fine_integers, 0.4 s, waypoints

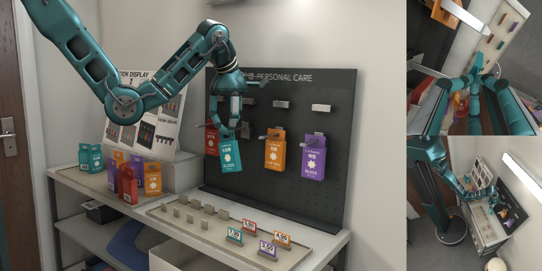R 527 8 252, -3 -6 -100, -82 -57 6, 0, tips 0 -10 153, 7 4 152, -6 4 152. Base. Camera 265 -838 427, 22 95 -21, 97 -23 0
52675,815,25199,27240,-14312,-63,40,0,-1046,15257,677,391,15199,-625,361,15195,0,0,0

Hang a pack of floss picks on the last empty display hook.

52021,1984,25167,29197,-15093,-3401,0,100,55,14682,-24,-310,14701,477,-40,14594,0,-1,0
